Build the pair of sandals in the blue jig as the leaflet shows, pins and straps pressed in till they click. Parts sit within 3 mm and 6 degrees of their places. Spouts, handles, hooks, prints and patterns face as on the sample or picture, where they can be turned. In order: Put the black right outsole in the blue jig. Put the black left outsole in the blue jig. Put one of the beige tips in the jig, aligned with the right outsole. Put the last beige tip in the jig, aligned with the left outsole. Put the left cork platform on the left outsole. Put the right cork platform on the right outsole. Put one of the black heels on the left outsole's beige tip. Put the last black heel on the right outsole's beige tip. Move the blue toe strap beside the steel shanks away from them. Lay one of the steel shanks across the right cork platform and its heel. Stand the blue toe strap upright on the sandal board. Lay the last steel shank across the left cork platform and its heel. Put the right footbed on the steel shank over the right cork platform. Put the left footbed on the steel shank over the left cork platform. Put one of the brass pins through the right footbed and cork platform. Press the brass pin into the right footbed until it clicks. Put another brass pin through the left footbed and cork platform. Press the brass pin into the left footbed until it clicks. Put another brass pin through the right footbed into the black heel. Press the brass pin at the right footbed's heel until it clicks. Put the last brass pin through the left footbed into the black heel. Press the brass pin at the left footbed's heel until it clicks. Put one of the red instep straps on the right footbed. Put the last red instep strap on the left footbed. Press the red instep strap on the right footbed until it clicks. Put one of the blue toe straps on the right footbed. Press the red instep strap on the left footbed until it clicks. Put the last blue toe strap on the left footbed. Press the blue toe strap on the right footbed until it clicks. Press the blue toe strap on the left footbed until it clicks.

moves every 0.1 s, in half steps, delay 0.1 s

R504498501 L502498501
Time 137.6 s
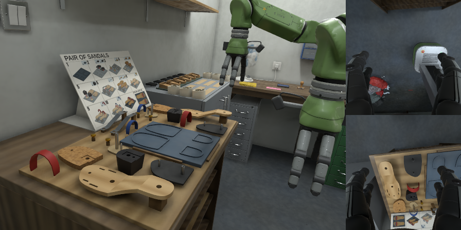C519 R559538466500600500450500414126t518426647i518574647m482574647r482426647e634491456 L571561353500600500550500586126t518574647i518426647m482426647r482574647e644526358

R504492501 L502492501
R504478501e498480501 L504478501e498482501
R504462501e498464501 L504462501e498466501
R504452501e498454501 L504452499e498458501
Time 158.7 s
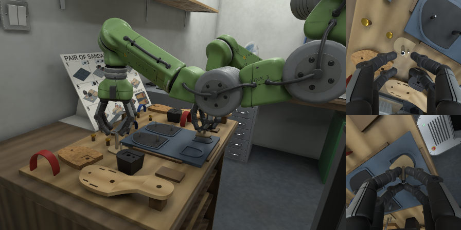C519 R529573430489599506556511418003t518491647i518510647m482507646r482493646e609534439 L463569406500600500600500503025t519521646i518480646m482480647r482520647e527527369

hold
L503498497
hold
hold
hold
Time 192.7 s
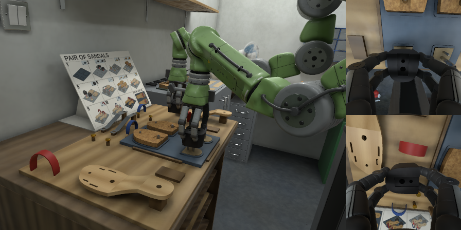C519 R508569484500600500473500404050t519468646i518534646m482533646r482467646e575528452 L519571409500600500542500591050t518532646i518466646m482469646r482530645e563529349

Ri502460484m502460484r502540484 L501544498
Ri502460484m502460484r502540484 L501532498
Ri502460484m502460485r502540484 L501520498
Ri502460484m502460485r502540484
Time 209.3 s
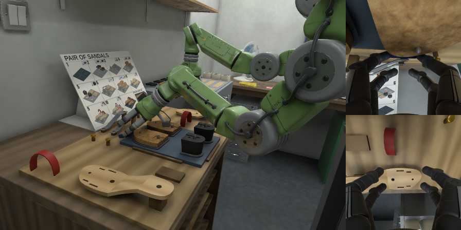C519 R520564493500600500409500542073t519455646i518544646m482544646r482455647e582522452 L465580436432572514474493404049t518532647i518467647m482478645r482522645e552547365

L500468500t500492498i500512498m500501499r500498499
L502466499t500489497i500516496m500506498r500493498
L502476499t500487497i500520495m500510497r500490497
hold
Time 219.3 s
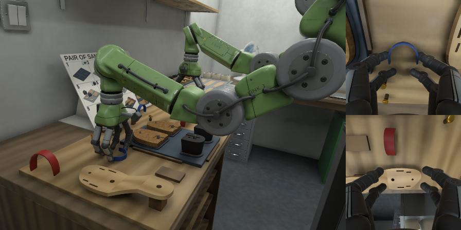C519 R520564493500600500409500542073t519455646i518544646m482544646r482455647e583522452 L461585401500600502457502410051t519533647i518466647m482483643r482516643e529537366

Lt499488497i500518496m500497501r500503501
L502500499t499491498i500514497m500490503r500510503
Lt500493499i501512498m500489503r500511503
Lt500494499i500510499m500490503r500510503
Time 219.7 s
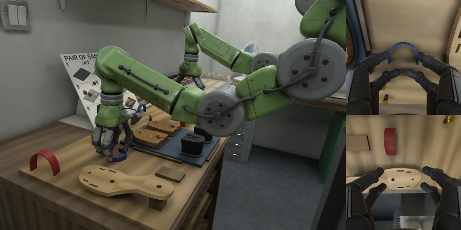C519 R520564493500600500409500542073t519455646i518544646m482544646r482455647e583522452 L461585401499600502457502410052t518533647i518466647m482483644r482517643e529537366

Lt500495499i500507499m500495501r500505501
L502498499t500498500i500502500m500502500r500498500
Lt499500500i500499500m500505498r500495498
Lt500501500i500499500m500504499r500496499
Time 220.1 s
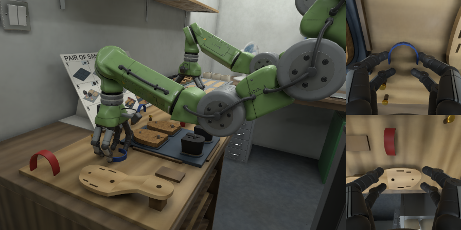C519 R520564493500600500409500542073t519455646i518544646m482544646r482455647e583522452 L461585401499600502457501410053t518534647i518465647m482477645r482523645e529537366

L501498498m500502499r500498499
L501496498t500501500i500499500m500499500r500501500
L502490499501504502500t500505500i500496500m500495500r500505500
L504468499502516508500t500510500i500490500m500481502r500519502
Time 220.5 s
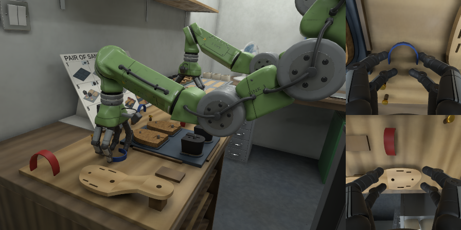C519 R520564493500600500409500542073t519455646i518544646m482544646r482455647e583522452 L461585401499600502457502410056t518535647i518464647m482481644r482519644e529537366

L505444496504534513500i500492499m500480502r500520502
L507430496505558524500t500504500i500496500m500483502r500517502
L509430495505578534500t500499500i500501500
L511450495501588541500i500502500
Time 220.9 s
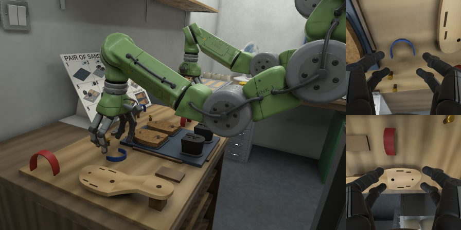C519 R520564493500600500409500542073t519455646i518544646m482544646r482455647e583522452 L461573401487599507431496428073t518544647i518456647m482461646r482539646e536537362

L509476495494590545500m500498500r500502500
L510494497487590549500
L510500497483588550500
L509502495478584554500
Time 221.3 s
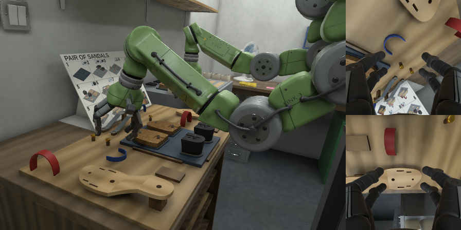C519 R520564493500600500409500542073t519455646i518544646m482544646r482455647e582522452 L463568401463591518407465485069t518542647i518457647m482458646r482541646e550542355

L509502495473580558500
L511504495467576559500
L509502495463574560500
L507502496460568563500
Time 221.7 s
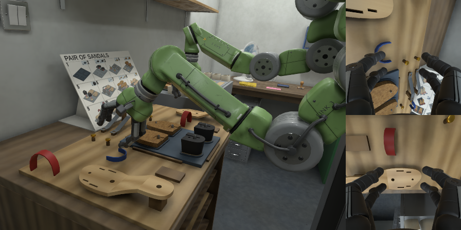C519 R520564493500600500409500542073t519455646i518544646m482544646r482455647e582522452 L464568400444578526431438538069t518542647i518457647m482458646r482542646e562546349

L507502496454564567500
L509502495449560568500
L509504495447554569500
L507506496445548571500
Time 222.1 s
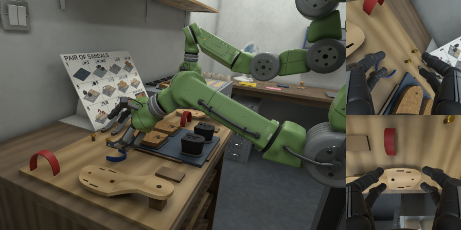C519 R520564493500600500409500542073t519455646i518544646m482544646r482455647e582522453 L465568400425555535498445583069t518542647i518458647m482458646r482542646e579546339

L507510496443540570500
L505526496449530562500
L504542499462522548500
L504536499477512529500
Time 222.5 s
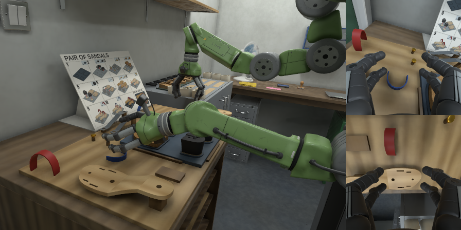C519 R520564493500600500409500542073t519455646i518544646m482544646r482455647e582522453 L466570400415535539536484592069t518542647i518457647m482458646r482542646e585546336

L502520499489506513500
L502508499
hold
hold
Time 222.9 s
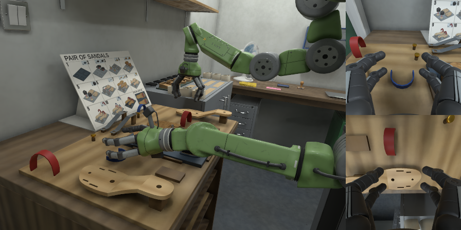C519 R520564493500600500409500542073t519455646i518544646m482544646r482455647e582522453 L466576400413528541543500590069t518542647i518457647m482458646r482542646e586547335

L499504498500496500500
L498510499500494500500
L498518501500494500500
L502526499t500497499i500503499m500503500r500497500
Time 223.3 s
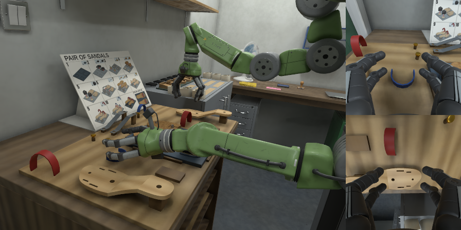C519 R520564493500600500409500542073t519455646i518544646m482544646r482455647e582522453 L465577400412528539541500591069t518542647i518457647m482458646r482542646e585548335

L502524499t500492499i500508499m500508500r500491500
L501516498t500488500i500512500m500512500r500488500
L502506499t500497500i500504500m500504500r500496500
Lt500493499i500511499m500511498r500489498
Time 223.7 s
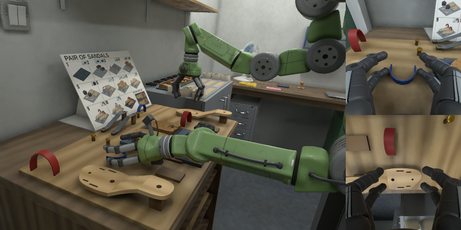C519 R520564493500600500409500542073t519455646i518544646m482544646r482455647e582522453 L465582400412528538540500592052t518533646i518466646m482465647r482535646e584549335

Lt500490497i500517496m500519496r500481496
Lt500485496i500522494m500524494r500476494
hold
Lt500495499i500507498
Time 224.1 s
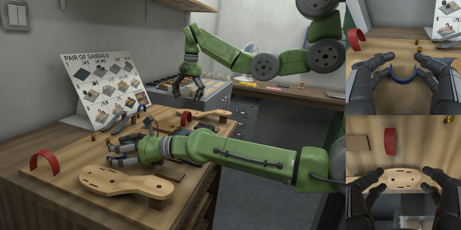C519 R520564493500600500409500542073t519455646i518544646m482544646r482455647e582522453 L465582400412528538540500592023t518522643i518483642m482466646r482533646e584549335

Lt500509504i500485506m500505501r500496501
Li500483506r500495501
Lm500506500
Lm500508500r500493500
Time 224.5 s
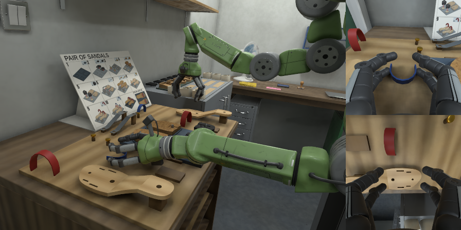C519 R520564493500600500409500542073t519455646i518544646m482544646r482455647e582522453 L465582400412528538540500592038t518528646i518474646m482466647r482534647e584549335

L499498498m500509499r500492499
L499488498m500510499r500491499
L498474499496498495500m500510498r500490498
L496462499494498485500m500511498r500489498
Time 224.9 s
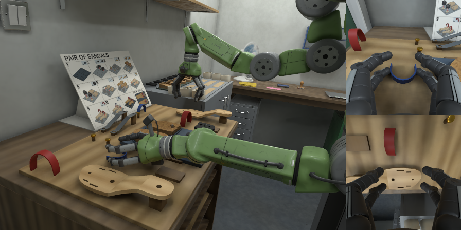C519 R520564493500600500409500542073t519455646i518544646m482544646r482455647e582522453 L465581399412529538540500592043t518529647i518471647m482466648r482534648e584548335

L498462501489500476500m500512498
L499474502485502469500r500488498
L499488502481502464500m500513497r500487497
L497494503481500462500m500514497r500486497
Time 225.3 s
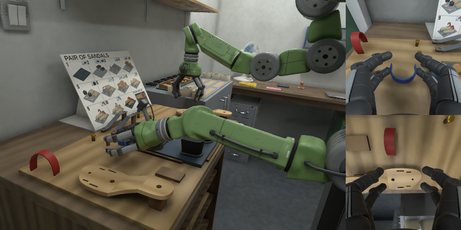C519 R520564493500600500409500542073t519455646i518544646m482544646r482455647e582522453 L465575400419548535540501592043t518529647i518471647m482466648r482534648e580546338

L495496504482500459500r500485497
L495496504482500459500m500515497
L497494503482500459500m500516496r500484496
L496496501480500460500r500483496
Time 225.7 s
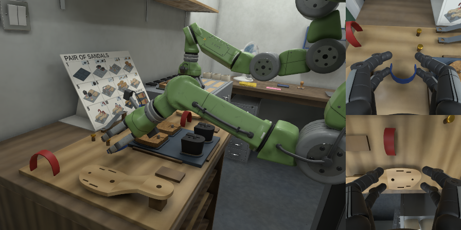C519 R520564493500600500409500542073t519455646i518544646m482544646r482455647e582522452 L464575401436572527540501592043t518529647i518471647m482467647r482534647e567545346

L496496501480500460500m500517496
L494496502482500459500m500518496r500482496
L495496504482500459500m500518495r500481495
L495498504483500461500m500519495
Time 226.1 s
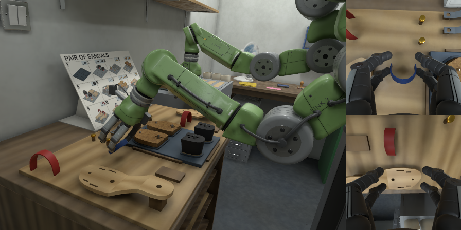C519 R520564493500600500409500542073t519455646i518544646m482544646r482455647e582522452 L463575401457588518541502591043t518529647i518471647m482467647r482533647e554542353

L495498504483500461500m500520495r500480495
L497498503482500459500m500520495
L496496501482500459500m500521494r500479494
L494496502483500461500m500522494
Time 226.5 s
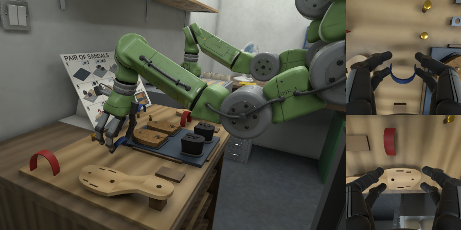C519 R520564493500600500409500542073t519455646i518544646m482544646r482455647e583522452 L462575401484599506542501591043t518529647i518471647m482467647r482533647e538534362

L495498504483500461500r500478494
L495500504483502463500m500523494r500477494
Re498502501 L497504503485502467500e431436534
L498512501489500476500m500524493r500476493
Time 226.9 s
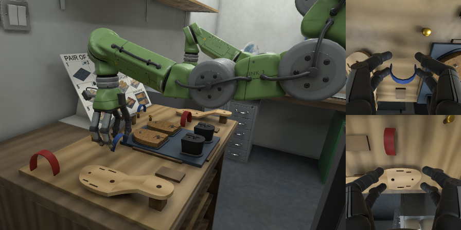C519 R520564493500600500409500542073t519455646i518544646m482544646r482455647e583522452 L461575402512599494542500591043t518529647i518471647m482467647r482533647e522522370

L502520499494500485500r500475493
L503518497m500525493
L503506497499500498500m500526493r500474493
hold
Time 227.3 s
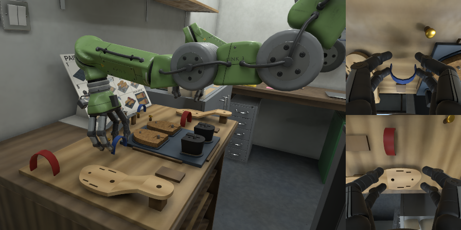C519 R520564493500600500409500542073t519455646i518544646m482544646r482455647e583522452 L461578402525596488543500590043t518529647i518471647m482467647r482533647e514516374

L502500499m500527492r500473492
Lr500472492
Lm500528492
Lr500471491
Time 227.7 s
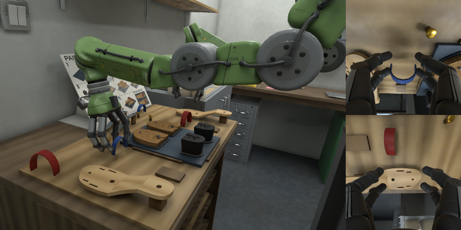C519 R520564493500600500409500542073t519455646i518544646m482544646r482455647e583522452 L461579402525596488543500590043t518529647i518471647m482467647r482533647e514516374

Lm500529491
Rt500500501i500501501m500501501 Lr500470491
Rt500494503i500507502m500507502r500494502 Lm500530491
Rt500483503i500517502m500517502r500483502 Lm500531491r500469490
Rt500475500i500525500m500525500r500475500
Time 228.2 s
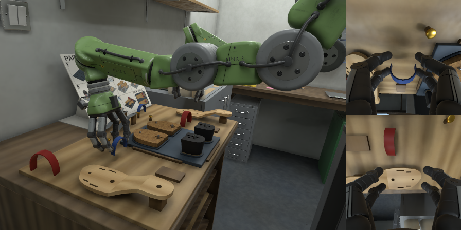C519 R520564493500600500409500542086t519449649i518551648m482551648r482449648e583522452 L461579402525596488543500590043t518529647i518471647m482467647r482533647e514516374

Rt500478498i500523498m500523498r500477498 Lm500532490r500468490
Rt500486497m500515498r500485498
Lm500533490r500467489
Lr500466489
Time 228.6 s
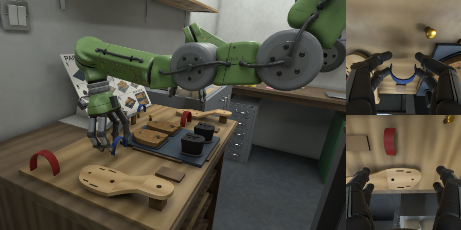C519 R520564493500600500409500542126t519427647i518573647m482573647r482426647e583522452 L461579402525596488543500590043t518529647i518471647m482467647r482533647e514516374

Ri500501500 Lm500534489
Lr500465488
L501500498
L501506498501500502500m500535488r500464488
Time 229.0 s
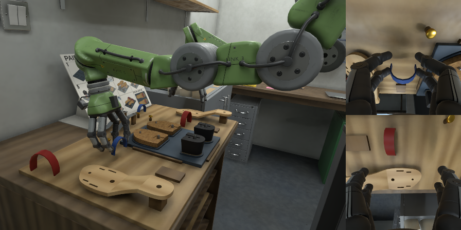C519 R520564493500600500409500542126t519426646i518574646m482574647r482426647e583522452 L461579402525596488543500590043t518529647i518471647m482467647r482533647e514516374

L501512498502500501500r500464487
L504518499502500501500m500536488r500463487
L501518498502500501500
L501516498m500537487r500462487
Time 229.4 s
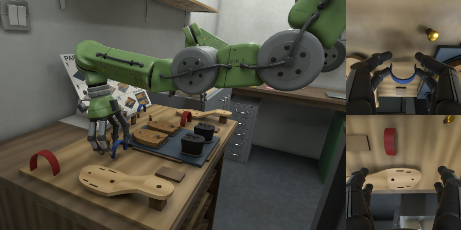C519 R520564493500600500409500542126t519426646i518574646m482574647r482426647e583522452 L461582402524596489543499590043t518529647i518471647m482467647r482533647e515518373

L501510498r500462486
L502504499
L502500499501500502500m500538486r500461486
Lm500539486r500461485
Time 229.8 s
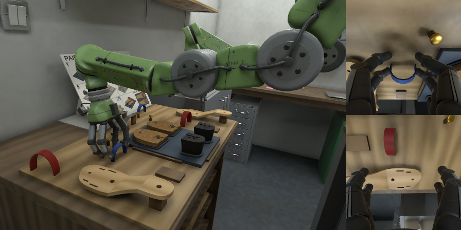C519 R520564493500600500409500542126t519426646i518574646m482574647r482426647e583522452 L461584402524597490543499590043t518529647i518471647m482467647r482533647e515519373

hold
Lm500539485
hold
Lt500505500i500495500m500535487r500464487
L502498499t500511500i500489500m500530489r500470489
R501498498500498500500t500506500i500495500m500496500r500505500 Lm500528490r500472490
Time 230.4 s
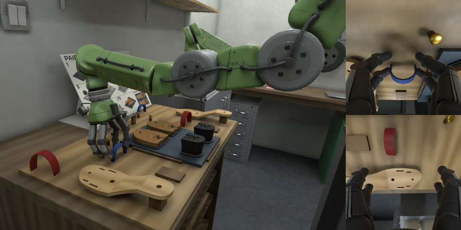C519 R520564493500600500409500542126t519426646i518574646m482574647r482426647e583522452 L461584402524597490543499590047t518531647i518469647m482467647r482533647e515519373

R499498496500496500500t500511500i500490500m500490500r500510500 L501496498t500507500m500526491r500473491
R494498493502488499500t500513500i500488500m500488500r500512500 Lm500525492r500475491
R484498486504474501500t500510501i500489500m500489500r500511500 Lm500524492r500476492
R473498478506460500500t500507501i500489500m500489500r500511500 Lm500523493r500477493
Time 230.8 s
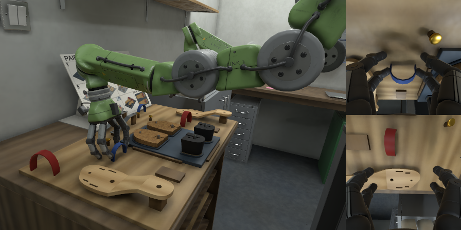C519 R518564492500600501405499532107t519439646i518562647m482562647r482438647e582522452 L461583402524597490543499590064t518540647i518460647m482467646r482533646e515519373

R466500474508448498500t500505500i500489500m500489500r500511500 Lm500521494r500479494
R463500473509442495500t500504500i500489500m500489500r500511500 L502500499m500520494r500480494
R463498471509442495500t500505500i500489500m500489500r500511500 Lm500519495r500481495
R461498472507442496500t500507500i500489496m500489496r500511496 L502498499m500518495r500483495
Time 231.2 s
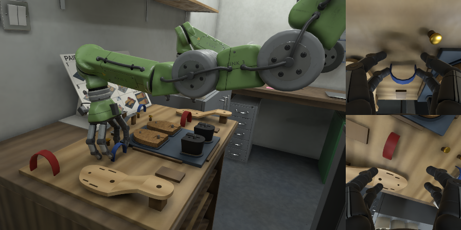C519 R510564486501600508400501493088t519445647i518549647m482549647r482451647e578520450 L461584402524597490543499590064t518540647i518460647m482467646r482533646e515519373

R463498471507442496500t500508499i500488491m500489491r500511491 Lm500516496r500484496
R463498473509442495500t500509500i500488486m500488486r500512486 Lm500515496r500485496
R463498473509442493500t500509496i500489487m500489487r500511487 Lm500513497r500486497
R463498471508442492500t500509493i500490492m500489492r500511492 Lm500512497r500488497
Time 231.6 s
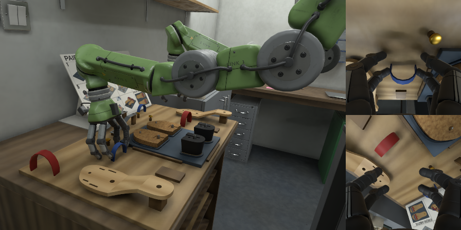C519 R503564481501599513410506457065t519454647i518535636m482535636r482465636e574519449 L461584402524597490543499590064t518540647i518460647m482467646r482533646e515519373

R463498471508442492500t500509489i500490496m500489496r500511496 Lm500511498r500489498
R463500471508442492500t500511487i500492499m500492499r500508499 Lm500510498r500490498
R461502473507442490500t500511491 Lm500509499r500492499
R461504473507442488500t500509495 Lm500507499r500493499
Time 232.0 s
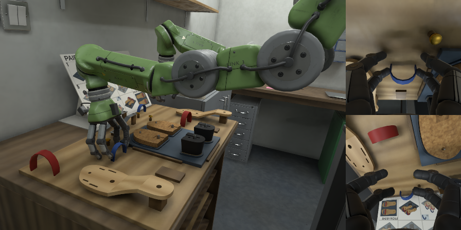C519 R493564475501598520442517421038t519469632i518523631m482523631r482477631e567516446 L461584402524597490543499590064t518540647i518460647m482466646r482534646e515519373

R463508473507442488500t500507498 Lm500506499r500494499
R463510471507444488500t500505499 Lm500505500r500495500
R463510471509444487500t500503500 Lm500504500r500497500
R463508473508444485500t500502500 Lm500503500r500498500
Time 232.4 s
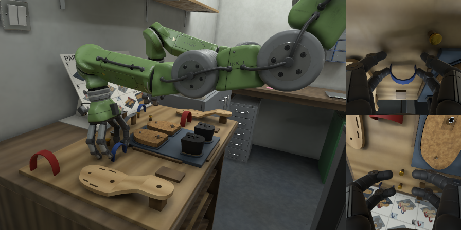C519 R486566470502597525476525406031t519476630i518523630m482523631r482477631e562514444 L461584402524597490543499590064t518540647i518460647m482466646r482534646e515519373

R463510473508444485500 Lm500502500r500499500
R463508473506444484500 L504494499m500501500r500499500
R463510473508444483500 L503484497m500499500r500501500
R463508473508444483500 L505464488501500504500m500498500r500501500
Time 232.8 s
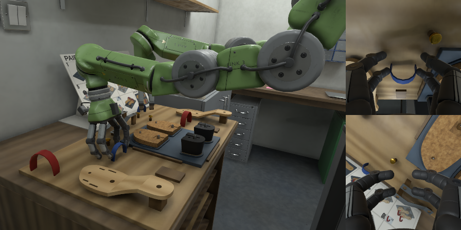C519 R476569464502595532524531408029t519477630i518523630m482523631r482477631e553510440 L461582402524597490543499590064t518540647i518460647m482465646r482535646e516519373

R463510471507444481500 L510438468505500509500m500497500r500502500
R463508471507444479500 L517420443509500516500m500496500r500503500
R465508472507446479500e458496483 L523422419511500524500r500504501
R465508472507446479500 L525438412511500526500m500497500r500504500
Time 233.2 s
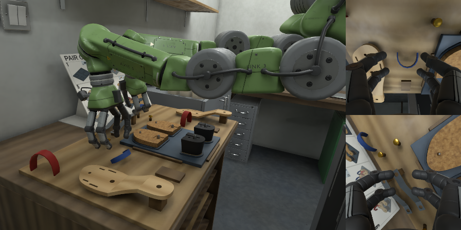C519 R468571458502592538563528428029t519477630i518523630m482523631r482477631e544507436 L463568391511599496543499590064t518540647i518460647m482462646r482538646e527518364

R465508472507448479500 L523466427508500521500
R466508474505452480500e460496482 L514488453504500513500e548484470
R472510483504460484500 L507500479502500506500e525476487
R480508489503472489500
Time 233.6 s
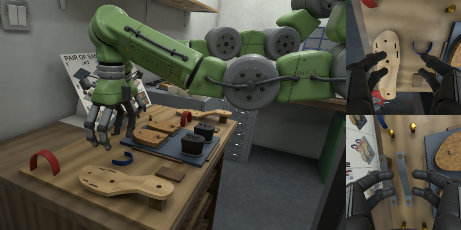C519 R462573453503591542586520453029t519477630i518523630m482523631r482477631e537505433 L466564380500600500543500590064t518540647i518460647m482460646r482540646e537519357

R493504496503486495500e488500495
R500500500
hold
R504496501498500501500 L504496499
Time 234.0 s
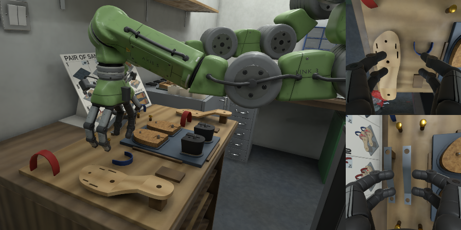C519 R459574452502590544591517461029t519477630i518523630m482523631r482477631e535505431 L466564380500600500543500590064t518540647i518460647m482460646r482541646e538518357

hold
R504500501500500500500
R504502501 Lt500502500i500498500m500498500r500502500
R504508501 L502498501501500504500
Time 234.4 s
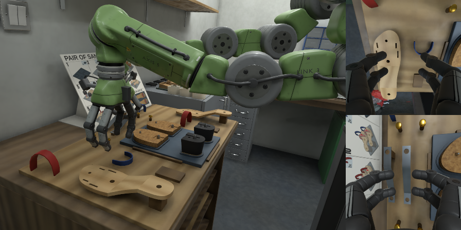C519 R459574452502590544591517462029t519477630i518523630m482523631r482477631e535505431 L466564380500600500543500590065t518541647i518460647m482460646r482541646e538518357

R505518503 L505498505503500510500r500501500
R507534502 L508500508507500519500
R504538501 L511500511512500528500
R504530501 L512500513515500533500
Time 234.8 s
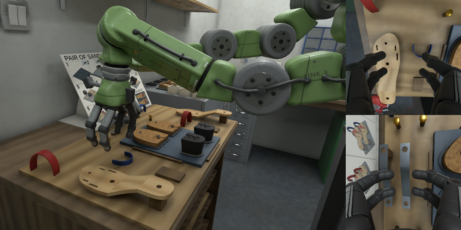C519 R460580452502590544591517461029t519477630i518523630m482523631r482477631e534508431 L466564381487599505543501590068t518542647i518458647m482459646r482542646e545523354

R504516501 L513500515519500536500
L513500515519500538500
L511500516517500539500
L511502516517498539500
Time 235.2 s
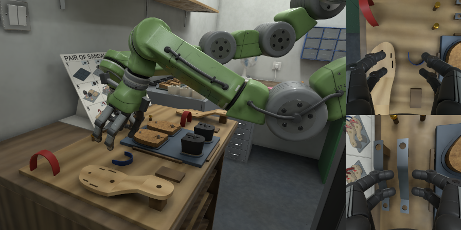C519 R460583452502590544591517461029t519477630i518523630m482523631r482477631e534508431 L468564385461591517543501590068t518542647i518458647m482458646r482542646e561532349

L511508516520498540500
L511514516520500540500
L511520516520500540500
L511522516518500541500
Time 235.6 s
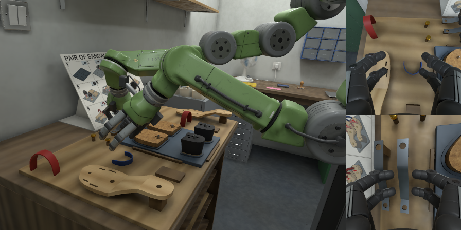C519 R460583452502590544591517461029t519477630i518523630m482523631r482477631e534508432 L469566389438573528541501591068t518542647i518458647m482458646r482542646e578538342

L511524516517500537500
L508518512514500529500
L505514509510500522500
L504510507507500519500
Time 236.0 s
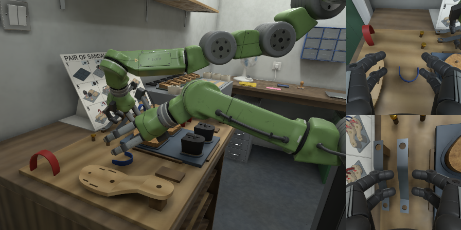C519 R460583452502590544591517461029t519477630i518523630m482523631r482477631e534508432 L470570391425557534541500591068t518542647i518458647m482458646r482542646e586539338

L505510509507500519500
L507514510511500526500
L507520510515500531500
L508522512514500529500
